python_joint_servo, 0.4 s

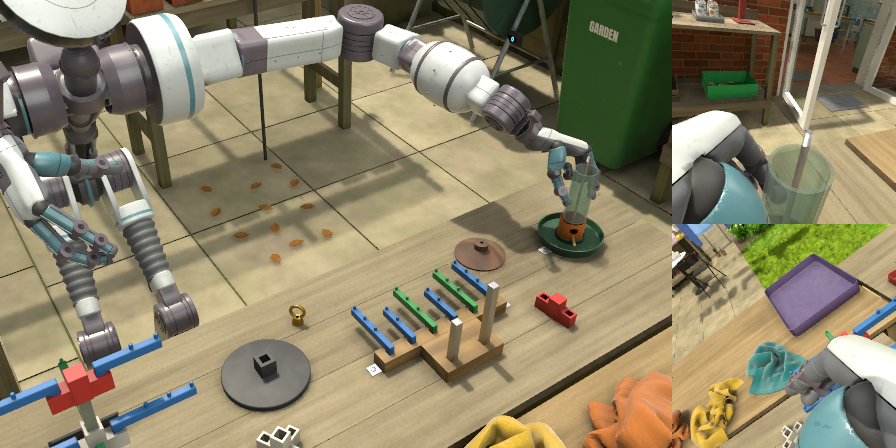R joints 106 48 -34 124 74 -90 121, 671 -97 451, 19 84 -51, 84 -41 -37, 119, tips 21 -14 152, 30 130 154, 6 130 155. L joints -28 85 55 82 52 -42 102, 686 904 126, 63 -10 -77, -15 -99 0, 28, tips 22 -25 153, 22 -90 155, 9 -56 79. Torso joints 352. Camera 1573 -246 1079, -68 40 -61, 51 86 0
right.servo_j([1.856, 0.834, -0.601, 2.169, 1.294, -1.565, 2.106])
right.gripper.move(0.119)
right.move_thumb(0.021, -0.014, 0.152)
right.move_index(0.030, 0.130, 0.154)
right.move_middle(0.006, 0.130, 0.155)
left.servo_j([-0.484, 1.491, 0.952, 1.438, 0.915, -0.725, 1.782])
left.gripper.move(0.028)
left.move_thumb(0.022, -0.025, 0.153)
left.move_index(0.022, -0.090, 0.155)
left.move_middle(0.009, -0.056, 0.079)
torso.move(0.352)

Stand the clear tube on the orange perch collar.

left.servo_j([-0.486, 1.489, 0.944, 1.439, 0.905, -0.715, 1.793])
left.gripper.move(0.013)
left.move_thumb(0.024, -0.042, 0.150)
left.move_index(0.025, -0.072, 0.151)
